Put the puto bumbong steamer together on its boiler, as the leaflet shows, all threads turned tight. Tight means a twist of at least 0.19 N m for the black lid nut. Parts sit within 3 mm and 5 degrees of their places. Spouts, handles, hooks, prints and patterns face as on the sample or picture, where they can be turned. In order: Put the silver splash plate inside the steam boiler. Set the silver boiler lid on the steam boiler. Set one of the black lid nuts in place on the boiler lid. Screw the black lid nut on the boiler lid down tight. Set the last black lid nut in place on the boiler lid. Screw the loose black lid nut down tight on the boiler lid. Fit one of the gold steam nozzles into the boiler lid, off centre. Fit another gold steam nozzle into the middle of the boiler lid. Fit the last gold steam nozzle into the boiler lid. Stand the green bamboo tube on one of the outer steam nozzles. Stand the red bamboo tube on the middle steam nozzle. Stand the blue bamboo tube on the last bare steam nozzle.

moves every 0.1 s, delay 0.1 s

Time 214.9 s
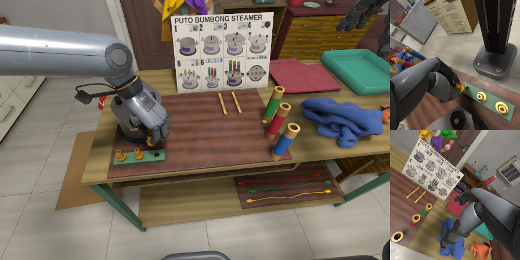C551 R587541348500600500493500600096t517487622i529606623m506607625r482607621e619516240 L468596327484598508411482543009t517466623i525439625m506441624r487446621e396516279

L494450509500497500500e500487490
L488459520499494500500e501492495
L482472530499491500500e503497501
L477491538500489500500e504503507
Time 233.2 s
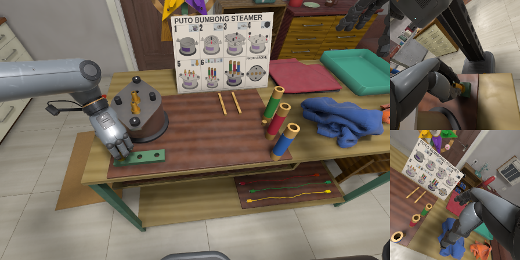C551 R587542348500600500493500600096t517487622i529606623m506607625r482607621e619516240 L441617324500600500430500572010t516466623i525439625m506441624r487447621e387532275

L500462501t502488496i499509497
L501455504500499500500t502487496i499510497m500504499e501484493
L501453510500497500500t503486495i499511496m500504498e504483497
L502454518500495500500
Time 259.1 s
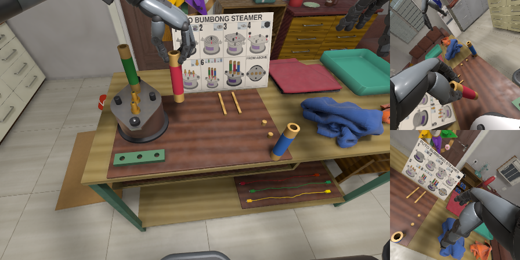C551 R587541348499600500493500600096t517487622i529606623m506607625r482607621e619516240 L481559360501600501400501493021t516473623i525438625m506433625r486442621e403527291

L449484507e488498490
L449485507e490498491
L453489506e492498492
L459494505
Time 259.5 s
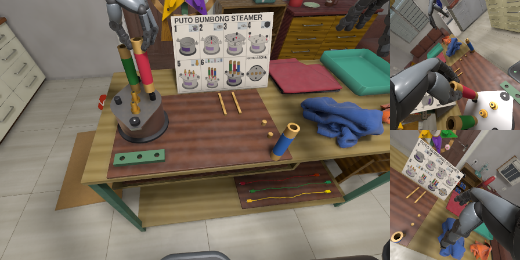C551 R587541348499600500493500600096t517487622i529606623m506607625r482607621e619516241 L459552363500600500400501493021t516473623i525438625m506433625r486442621e398526287

L475504503
L491512501
L499509501
L501503500t504483495
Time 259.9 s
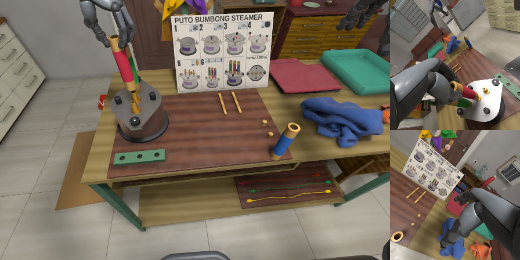C551 R587541348500600500493500600096t517487622i529606623m506607625r482607621e619516241 L450554364500600500400500493021t516473623i525438625m506433625r486442621e396528285

hold
hold
hold
L500500500
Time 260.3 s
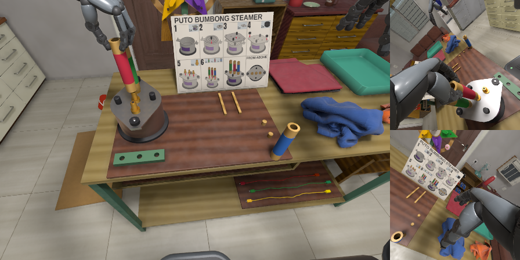C551 R587541348500600500493500600096t517487622i529606623m506607625r482607621e619516241 L450555364500600500400500493021t518473623i525438625m506434625r486442621e396528285

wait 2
L501501501
L501503501
L501504502
L501504502t501483495
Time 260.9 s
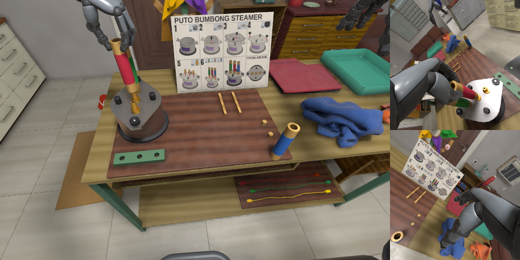C551 R587541348500600500493500600096t517487622i529606623m506607625r482607621e619516241 L450556364500600500400500493021t518473623i525438625m506434625r486442621e396528286

L500505501
L500506499
L500508498
L501509498501500501500
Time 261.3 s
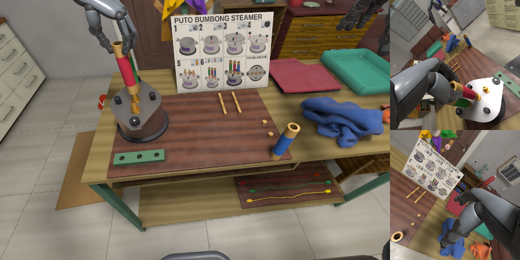C551 R587541348500600500493500600096t517487622i529606623m506607625r482607621e619516241 L451558364500600500400500493021t517473623i525438625m506433625r486442621e395529285

L502510497502500502500
L502510497503500501500
L501510497
L500509499501500500500
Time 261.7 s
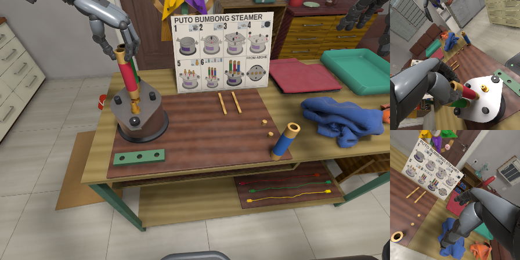C551 R587541348499600500493500600096t517487622i529606623m506607625r482607621e619516241 L451563363498600503400499493021t517473623i525438625m506433625r486442621e393531284

L500505500
hold
hold
hold
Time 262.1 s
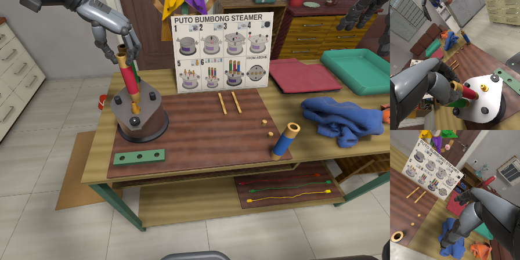C551 R587541348500600500493500600096t517487622i529606623m506607625r482607621e619516241 L451564363498600504400499493021t517473623i525438625m506433625r486442621e393531284

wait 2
L500501500t501486496i499509497
Lt500494499i500504499m500503499
Lt500501500i500499500m500499500
Lr500499500
Lt500501500i500498500m500498500r500497500
Lt500502500i500498500m500498500r500497500
Lt500504500i500495500m500495500r499494500
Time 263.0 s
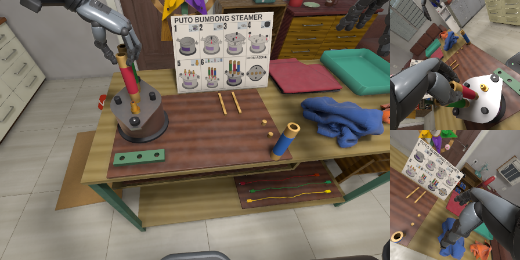C551 R587541348500600500493500600096t517487622i529606623m506607625r482607621e619516241 L451565363498600504400499493025t516476623i525436625m506431625r486440621e393531284

Lt500508500i501488500m500491500r499490500
Lt500506500m500494500r499485500
hold
hold
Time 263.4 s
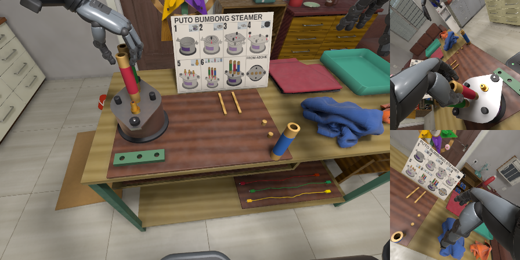C551 R587541348500600500493500600096t517487622i529606623m506607625r482607621e619516241 L451565363498600504400499493042t516482623i526425625m506424625r485427621e393531284

hold
hold
hold
L500492500
L502484499e503492501
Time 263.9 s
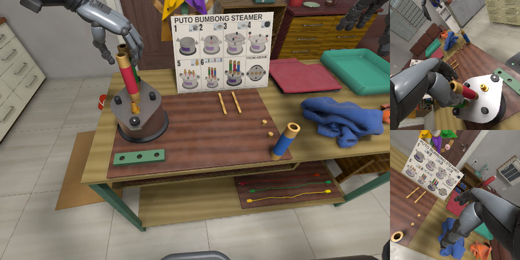C551 R587541348500600500493500600096t517487622i529606623m506607625r482607621e619516241 L451564363498600504400499493043t516483623i526424625m506424625r485423621e393531284

L511476496e506486502
L522475492m500499500r500499500e508488505
L536487489e508493506
L546503486t501501500i500499500
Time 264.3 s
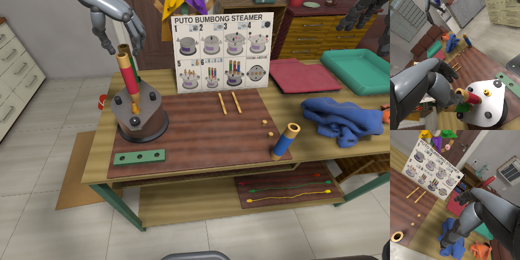C551 R587541348500600500493500600096t517487622i529606623m506607625r482607621e619516241 L458555361498600504400499493043t516483623i526424625m506423625r485423621e396527285

L550511484499500500500
L551512484t500501500
L551512485e513498511
L551512484500500499500i500499500m500499500r500499500e515498512
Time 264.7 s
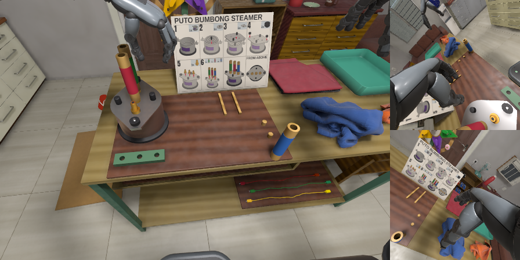C551 R587541348500600500493500600096t517487622i529606623m506607625r482607621e619516240 L480559355498600503400498493045t517484623i526423625m506423625r485423621e401526289

L551512484e517499513
L550512484t500501500e520498514
L550512484e523497514
L550512485500500499500m500499500r500499500e526498515
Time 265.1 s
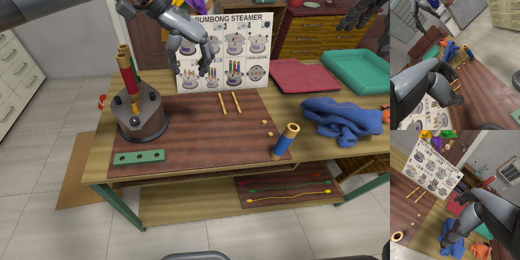C551 R587542348500600500493500600096t517487622i529606623m506607625r482607621e619516241 L502565348498600502400498493046t517484623i526422625m506422625r485422621e410525295

L551512484e528499515
L551512484500500499500t500501500i500499500e531498514
L551513484e533499513
L551512485500500499500i500499500r500499500e534499511
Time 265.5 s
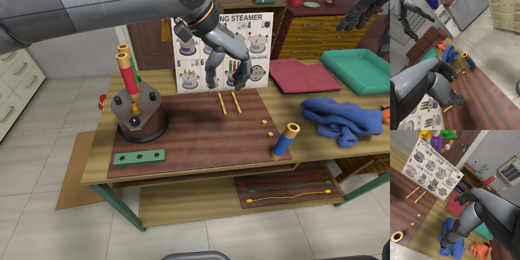C551 R587541348500600500493500600096t517487622i529606623m506607625r482607621e619516241 L524570341499600501400499493047t517485623i526422625m506421625r485421621e423525302

L550512485e537499510
L550512484499500499500t500501500i500499500m500499500e539500508
L550512484e541501506
L550512485e543501503
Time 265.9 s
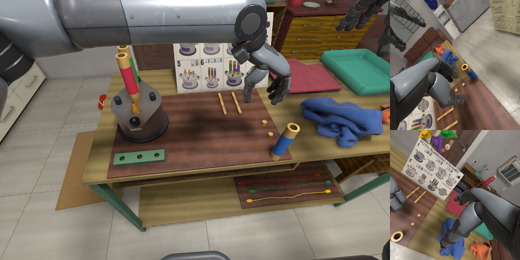C551 R587542348500600500493500600096t517487622i529606623m506607625r482607621e619516240 L547576334499600500400499493049t516486623i526421625m506421625r484420621e441525306

L545514487
L538515489
L522517494
L507517498
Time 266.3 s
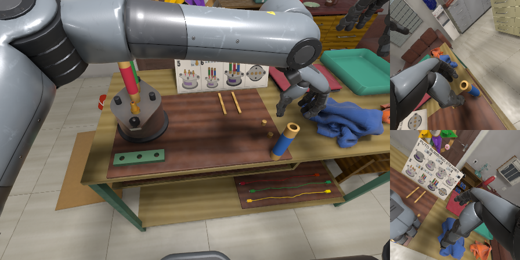C551 R587541348500600500493500600096t517487622i529606623m506607625r482607621e619516241 L565582329499600500400499493049t516486623i527420625m506420625r484420621e455527306

L500510501
L499503501
hold
hold
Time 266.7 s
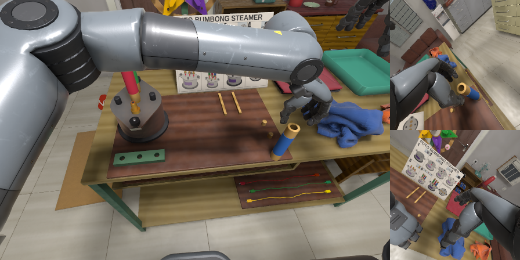C551 R587541348500600500493500600096t517487622i529606623m506607625r482607621e619516240 L566586329500600500400500493049t516486623i527420625m506420625r484420621e456528306

hold
hold
L499505499
L499511498t500499500m500501500r500501500
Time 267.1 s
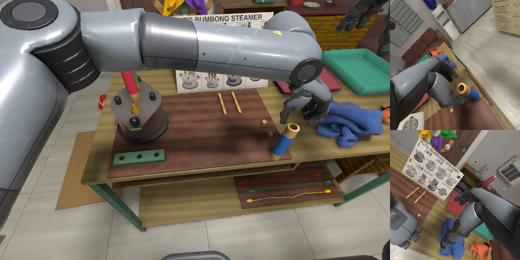C551 R587541348499600500493500600096t517487622i529606623m506607625r482607621e619516240 L566586329500600500400500493049t516486623i527420625m506420625r484420621e455529306

L499515498i500501500
L500516499i500501500e502504501
L500516500t501495500i500503500m500501500r500501500e501502500
L500513500t500499500i500501500e501505501
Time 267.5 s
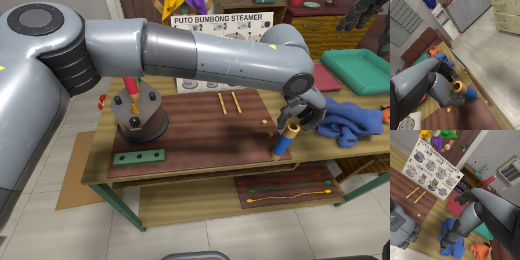C551 R587541348500600500493500600096t517487622i529606623m506607625r482607621e619516240 L565592328500600500400500493048t517485623i526421625m506421625r485421621e456530307

Le501504501
hold
L499500500
Lt500498500i500503500m500503500r500503500
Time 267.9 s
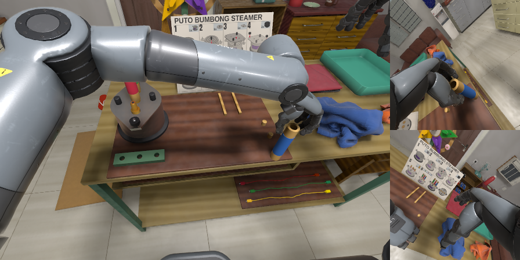C551 R587541348500600500493500600096t517487622i529606623m506607625r482607621e619516240 L566595328500600500400500493046t517484623i526422625m506422625r485422621e456531307

Lt500496500i500505500m500506500r500505500
L500499500t500496500i500505500
Lt500496500i500505500m500506500r500505500
Lt500496500i500505500m500506500r500505500
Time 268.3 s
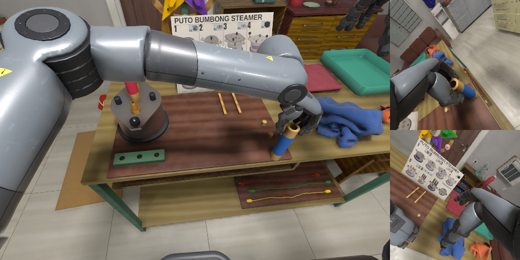C551 R587541348500600500493500600096t517487622i529606623m506607625r482607621e619516240 L565595328500600500400500493037t517481623i526427625m506427625r485426621e455531307

Lt500496500i500505500m500506500r500505500
Lt500496500i500505500m500506500r500505500
Lt500496500i500505500m500506500r500505500
Lt500501500i499505500m500501500r500505500
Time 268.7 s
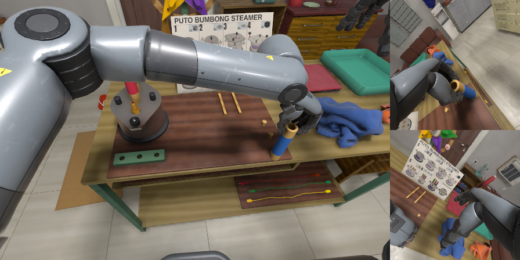C551 R587541348499600500493500600096t517487622i529606623m506607625r482607621e619516240 L565595328500600500400500493027t517477624i525433625m506434625r486433621e455531307

Lt500496499i500502499m500502499r501506500
Lt501488497i500504498m500503498
Lt501485497i500505498
Lm500504498
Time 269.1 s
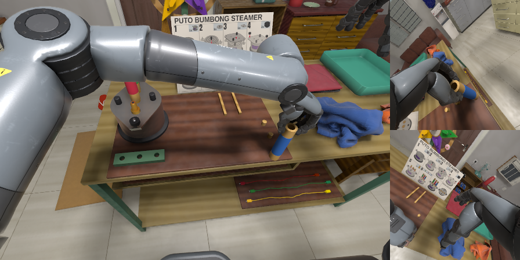C551 R587541348499600500493500600096t517487622i529606623m506607625r482607621e619516240 L565595328500600500400500493024t517476623i525434624m506435625r486439621e455531307

Li499507498m500505498r500501500
Lm500506498
hold
hold
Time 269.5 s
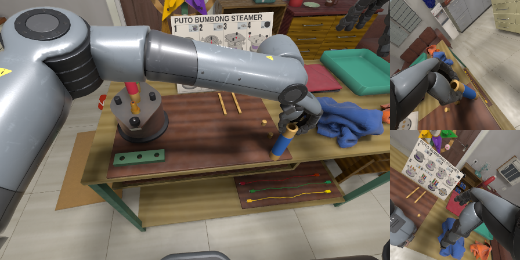C551 R587541348499600500493500600096t517487622i529606623m506607625r482607621e619516240 L565595328500600500400500493024t516475623i525434624m506435625r486440621e455531307

hold
L500498500
L500492500
L498484500
L491475501
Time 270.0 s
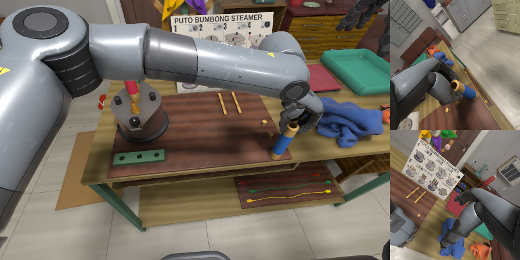C551 R587542348499600500493500600096t517487622i529606623m506607625r482607621e619516240 L565592328500600500400500493024t516475623i525434624m506435625r486440621e455530307

L481470503t502487497
L466474508t502486496i499508498m500506498e468487498
L454480510t502484496i499509498m500507498e459490497
L449483511t502483496i499510498e455494495
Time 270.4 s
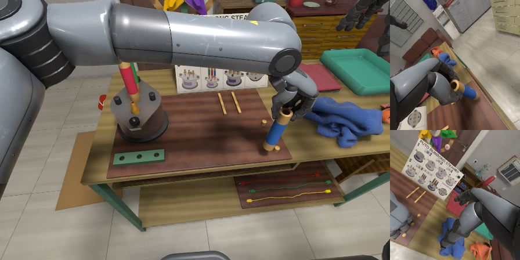C551 R587541348499600500493500600096t517487622i529606623m506607625r482607621e619516240 L552581331500600501400500493023t517474623i525434624m506435625r486440621e442525306

L448484511e455497493
L449484511i499510497e457499491
L449484511e459500488
L449484511e462500486
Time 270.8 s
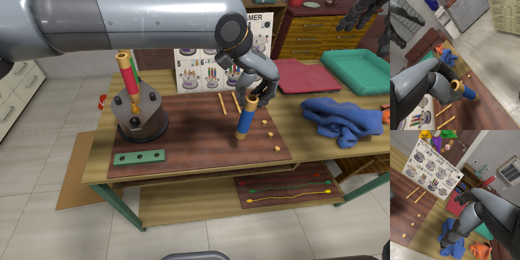C551 R587542348499600500493500600096t517487622i529606623m506607625r482607621e619516240 L530574336500600501400500493023t517474623i525434625m506435625r486440621e423525302

L449484511e464500484
L449484511e466501483
L449484511e469500482
L449484511
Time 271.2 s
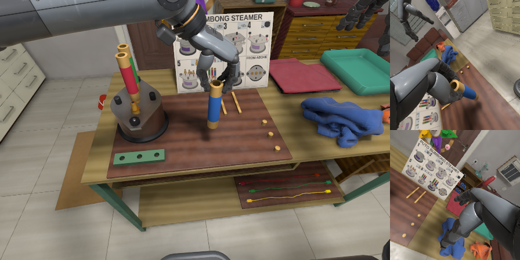C551 R587541348499600500493500600096t517487622i529606623m506607625r482607621e619516240 L508567340500600501400501493023t517474623i525434625m506435625r486440621e408525294

L449484511
L448484511
L449484511e480499482
L449483511e483499483
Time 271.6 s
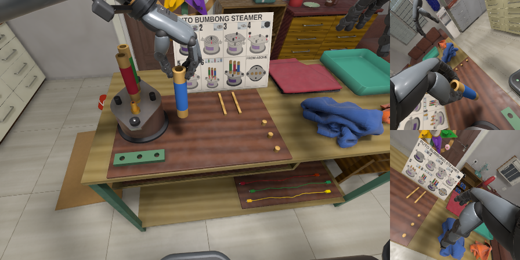C551 R587542348499600500493500600096t517487622i529606623m506607625r482607621e619516240 L486560345500600501400500493023t517474623i525434625m506435625r486440621e397526286

L449483511e486499485
L449484511e489499487
L451485511e490499487
L454488510e493500491
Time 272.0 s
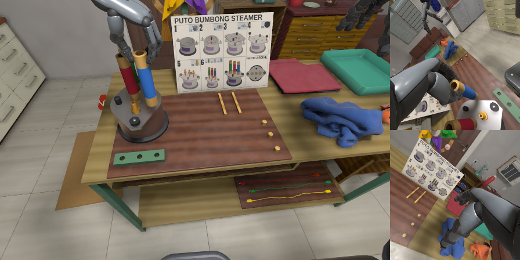C551 R587541348499600500493500600096t517487622i529606623m506607625r482607621e619516240 L463553350500600501400500493023t517474623i525434625m506435625r486440621e392525279

L461493509e495501494
L476504506e496503496
L491513502e497504499
L499511500e498503499
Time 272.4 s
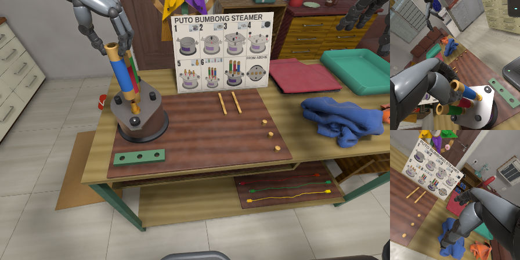C551 R587541348500600500493500600096t517487622i529606623m506607625r482607621e619516241 L452554352500600500400500493023t517474623i525434625m506435625r486440621e390526277

hold
hold
hold
hold
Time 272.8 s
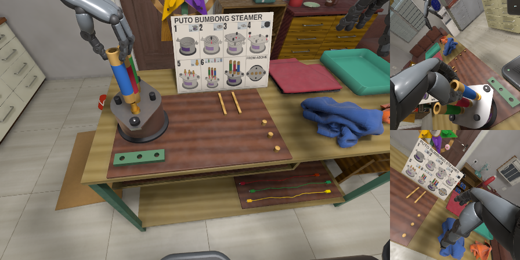C551 R587541348500600500493500600096t517487622i529606623m506607625r482607621e619516241 L452555352500600501400500493023t517474623i525434625m506435625r486440621e389527277

L502502500
L504505500
L504507499
L502507499
L500508500
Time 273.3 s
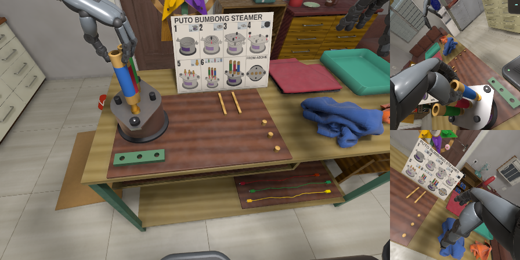C551 R587541348500600500493500600096t517487622i529606623m506607625r482607621e619516240 L453557352500600500400500493023t517474623i525434625m506435625r486440621e389527277

L499508500
L500509500
L501510500
L501511500
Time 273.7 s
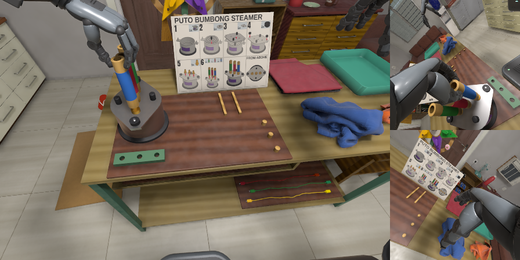C551 R587541348500600500493500600096t517487622i529606623m506607625r482607621e619516241 L453561352500600501400500493023t517474623i525434625m506435625r486440621e388529277

L500509500
L500505500
hold
hold
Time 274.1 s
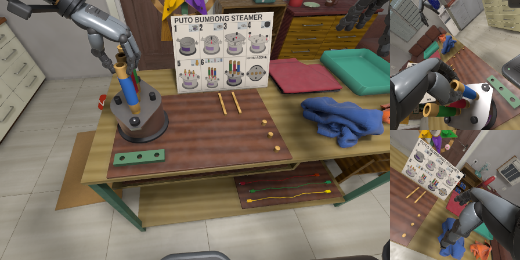C551 R587541348500600500493500600096t517487622i529606623m506607625r482607621e619516241 L454564352500600501400500493023t517474623i525435625m506435625r486440621e388530277

L500501500499500501500t501492498i500505499m500504499
Lt501500500i500501500m500501500
L499501500500500500500t500501500i500499500m500499500r500499500
Lt500501500i500498500m500498500r500498500
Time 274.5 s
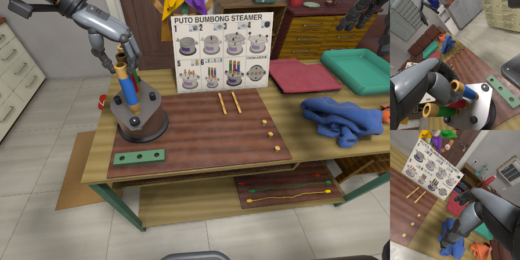C551 R587541348499600500493500600096t517487622i529606623m506607625r482607621e619516241 L454564352499600500400499493026t517476624i525434625m506434625r486440621e388530277

Lt500501500i500498500m500497500r500497500
L500500500t500502500i500497500m500497500r500496500
Lt500508500i501492500m500491500r499490500
Lt500506500i501492500m500492499r499489500
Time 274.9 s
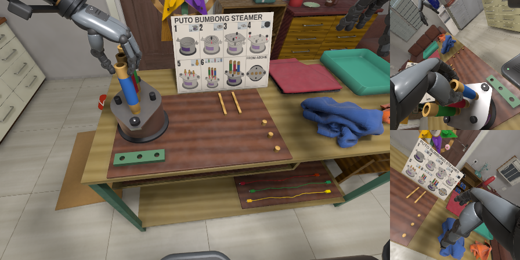C551 R587541348500600500493500600096t517487622i529606623m506607625r482607621e619516240 L453564352499600500400499493034t517479623i526429625m506429625r486434621e388530277

Lr499489500
hold
hold
hold
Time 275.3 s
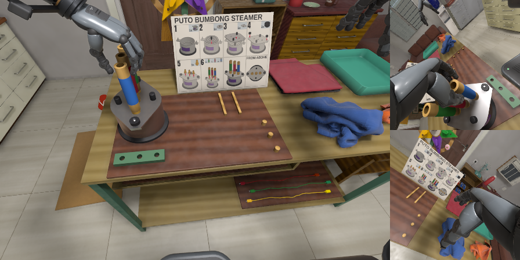C551 R587541348500600500493500600096t517487622i529606623m506607625r482607621e619516241 L454564352499600500400499493043t517483623i526423625m506423624r485423621e388530277

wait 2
L500493500
L499485499m500499500r500499500
L495476496
L489471491t500502500i500498500m500498500r500498500e498488491
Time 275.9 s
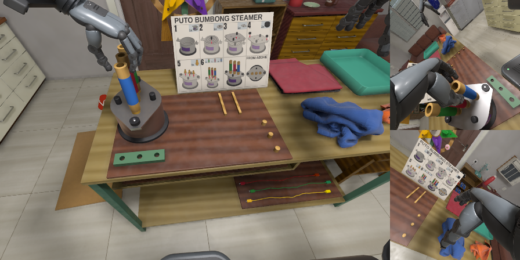C551 R587541348500600500493500600096t517487622i529606623m506607625r482607621e619516240 L453560352499600500400499493043t517483623i526423625m506423624r485423621e388528277

L477477482t500503500i500497500m500498500r500498500
L465488474m500498500r500498500
L459497471t500504500i500497500m500497500r500497500
L459499471t500502500
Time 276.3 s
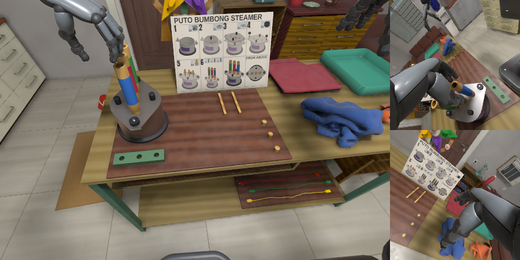C551 R587541348499600500493500600096t517487622i529606623m506607625r482607621e619516241 L442552343499600501400499493049t517486623i526421625m506421624r485421621e382526265

L460500471t500504500i500496500m500496500r500496500
L462499471t500502500i500498500m500498500r500498500
L464500473t500504500i500496500m500496500r500496500
L468500477t500502500i500498500m500498500r500498500
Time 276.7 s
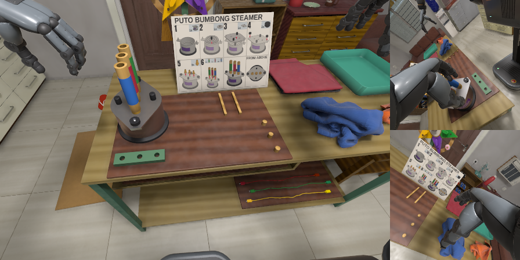C551 R587541348499600500493500600096t517487622i529606623m506607625r482607621e619516241 L425552331500600501400500493056t516489623i527417625m506417624r484417621e378525248

L476500483t500503500i500497500m500497500r500497500
L485500489
L493500495
hold
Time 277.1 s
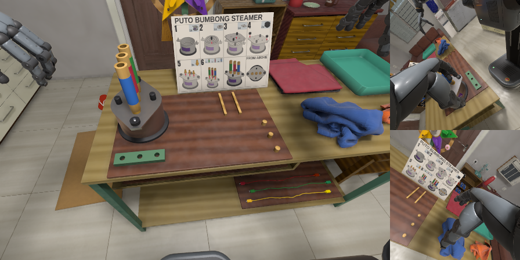C551 R587541348500600500493500600096t517487622i529606623m506607625r482607621e619516241 L416552324500600501400500493062t516492623i527414625m506414624r484414621e377524242

hold
hold
hold
hold
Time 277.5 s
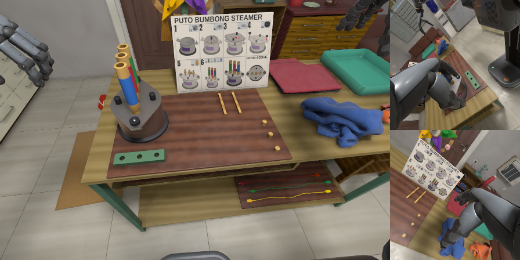C551 R587541348500600500493500600096t517487622i529606623m506607625r482607621e619516241 L415552324499600500400500493062t516492623i527414625m506414624r484414621e377524242

hold
hold
hold
hold
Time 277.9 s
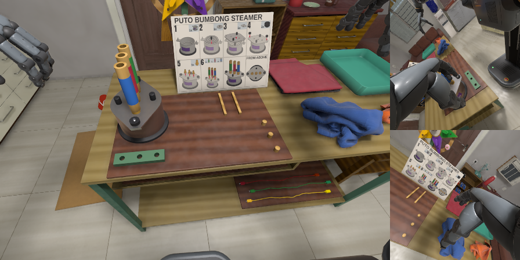C551 R587541348500600500493500600096t517487622i529606623m506607625r482607621e619516241 L415552324499600500400499493062t516492623i527414625m506414624r484414621e377524242

hold
hold
hold
hold
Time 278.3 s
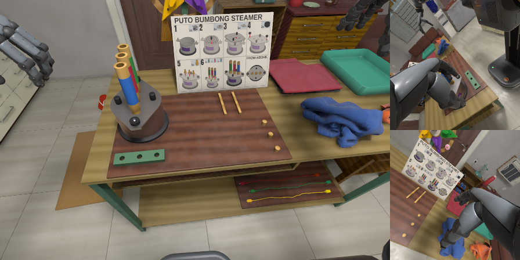C551 R587541348500600500493500600096t517487622i529606623m506607625r482607621e619516241 L415552324499600500400499493062t516492623i527414625m506414624r484414621e377524242

done
